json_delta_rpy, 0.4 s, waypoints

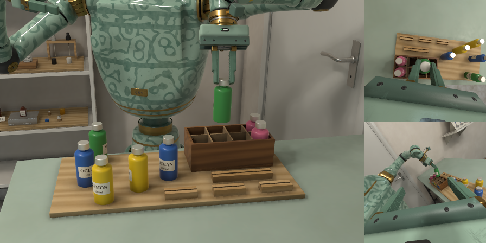R 413 -85 1226, -2 98 -18, 98 -2 -19, 110. L 468 332 1077, 46 13 -88, 29 -96 1, 24. Base. Camera 1441 506 1370, -89 -25 -38, -27 96 1

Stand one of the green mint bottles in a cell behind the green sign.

{"right": {"position": {"x": 0.0, "y": -0.1, "z": 0.0}}, "left": {"position": {"x": -10.9, "y": 44.2, "z": 0.5}, "rotation": {"roll": 0.4, "pitch": 0.2, "yaw": 5.3}, "grip": 0.18}}
